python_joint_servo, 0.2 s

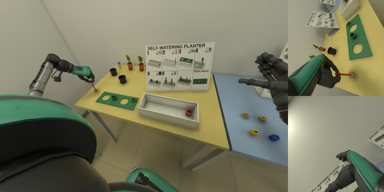R joints 39 53 -43 108 -118 -17 -109, 575 -101 285, 27 95 14, 86 -31 42, 96, tips 15 -12 123, 21 106 124, 4 106 125, -13 107 122, -28 104 102. L joints -5 63 44 67 89 -82 -90, 385 685 99, 23 25 -94, -72 70 1, 0, tips 15 -36 124, 16 -58 125, 6 -44 69, -10 -40 61, -21 -40 55. Torso joints 228. Base. Head 32 38. Camera 134 46 480, 56 42 -71, 53 -84 -8
right.servo_j([0.687, 0.924, -0.745, 1.878, -2.052, -0.293, -1.908])
right.gripper.move(0.096)
right.move_thumb(0.015, -0.012, 0.123)
right.move_index(0.021, 0.106, 0.124)
right.move_middle(0.004, 0.106, 0.125)
right.move_ring(-0.013, 0.107, 0.122)
right.move_little(-0.028, 0.104, 0.102)
left.servo_j([-0.083, 1.101, 0.765, 1.171, 1.550, -1.437, -1.570])
left.gripper.move(0.000)
left.move_thumb(0.015, -0.036, 0.124)
left.move_index(0.016, -0.058, 0.125)
left.move_middle(0.006, -0.044, 0.069)
left.move_ring(-0.010, -0.040, 0.061)
left.move_little(-0.021, -0.040, 0.055)
torso.move(0.228)
base.move(0.000, 0.000, 0.000)
head.move(0.567, 0.672)

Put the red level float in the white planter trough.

right.servo_j([0.686, 0.926, -0.742, 1.881, -2.050, -0.291, -1.910])
left.servo_j([-0.111, 1.129, 0.805, 1.208, 1.577, -1.465, -1.527])
left.move_thumb(0.016, -0.046, 0.120)
left.move_index(0.018, -0.047, 0.122)
left.move_middle(0.006, -0.044, 0.067)
left.move_ring(-0.010, -0.040, 0.059)
left.move_little(-0.021, -0.040, 0.053)
torso.move(0.227)
